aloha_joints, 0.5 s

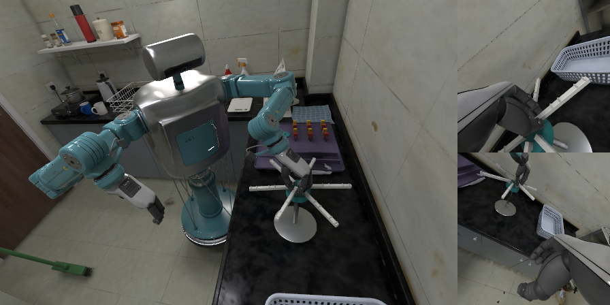R joints 101 61 -59 102 93 -98 13, 489 -309 312, -24 -9 -97, 84 47 -26, 52, tips 15 14 124, 21 80 125, 4 80 125. L joints 113 17 -96 79 63 -84 89, 652 88 243, 5 -4 -100, -92 -40 -3, 5, tips 15 -36 124, 24 -56 126, 7 -57 125. Torso joints 224. Base. Camera 939 -264 766, -69 36 -62, 55 82 -14
[1.970, 0.289, -1.671, 1.378, 1.091, -1.474, 1.545, 0.06, 0.015, -0.036, 0.124, 0.024, -0.056, 0.126, 0.007, -0.057, 0.125, 1.762, 1.072, -1.036, 1.777, 1.630, -1.702, 0.222, 0.54, 0.015, 0.014, 0.124, 0.021, 0.080, 0.125, 0.004, 0.080, 0.125, 0.224, 0.000, 0.000, 0.000]

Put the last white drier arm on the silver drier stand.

[1.946, 0.291, -1.679, 1.387, 1.069, -1.461, 1.562, 0.00, 0.016, -0.048, 0.121, 0.022, -0.049, 0.123, 0.006, -0.053, 0.123, 1.762, 1.072, -1.036, 1.777, 1.630, -1.702, 0.222, 0.54, 0.015, 0.014, 0.124, 0.021, 0.080, 0.125, 0.004, 0.080, 0.125, 0.224, 0.000, 0.000, 0.000]
